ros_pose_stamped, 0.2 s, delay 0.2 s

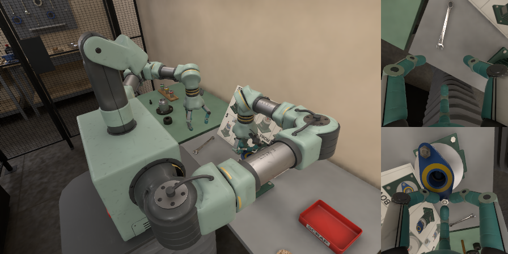R 454 47 164, 0 0 -100, -67 74 0, 21, tips 0 -19 132, 16 9 132, -16 9 133. L 382 304 199, 0 0 -100, 89 -45 0, 81, tips 0 49 147, 42 -24 147, -42 -24 147. Base. Camera -18 -445 758, 36 74 -57, 86 -50 -10
right_pose: {position: {x: 0.4541, y: 0.0471, z: 0.1638}, orientation: {x: -0.361, y: 0.933, z: -0.001, w: 0.001}}
right_gripper: {position: 0.0214}
right_thumb: {thumb_x: 0.0000, thumb_y: -0.0188, thumb_z: 0.1323}
right_index: {index_x: 0.0163, index_y: 0.0090, index_z: 0.1325}
right_middle: {middle_x: -0.0160, middle_y: 0.0094, middle_z: 0.1327}
left_pose: {position: {x: 0.3821, y: 0.3037, z: 0.1990}, orientation: {x: 0.852, y: 0.523, z: 0.000, w: 0.000}}
left_gripper: {position: 0.0808}
left_thumb: {thumb_x: 0.0000, thumb_y: 0.0489, thumb_z: 0.1471}
left_index: {index_x: 0.0419, index_y: -0.0241, index_z: 0.1469}
left_middle: {middle_x: -0.0416, middle_y: -0.0240, middle_z: 0.1470}
base: {forward: 0.0000, left: 0.0000, turn_left: 0.000}

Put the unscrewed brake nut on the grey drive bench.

right_pose: {position: {x: 0.4538, y: 0.0470, z: 0.1632}, orientation: {x: 0.156, y: 0.988, z: 0.001, w: 0.001}}
right_gripper: {position: 0.0115}
right_thumb: {thumb_x: 0.0000, thumb_y: -0.0138, thumb_z: 0.1323}
right_index: {index_x: 0.0123, index_y: 0.0070, index_z: 0.1325}
right_middle: {middle_x: -0.0111, middle_y: 0.0060, middle_z: 0.1327}
left_pose: {position: {x: 0.3821, y: 0.3038, z: 0.1990}, orientation: {x: 0.852, y: 0.523, z: 0.000, w: 0.000}}
left_gripper: {position: 0.0814}
left_thumb: {thumb_x: 0.0000, thumb_y: 0.0491, thumb_z: 0.1471}
left_index: {index_x: 0.0423, index_y: -0.0243, index_z: 0.1470}
left_middle: {middle_x: -0.0419, middle_y: -0.0242, middle_z: 0.1470}
base: {forward: -0.0002, left: 0.0000, turn_left: 0.000}
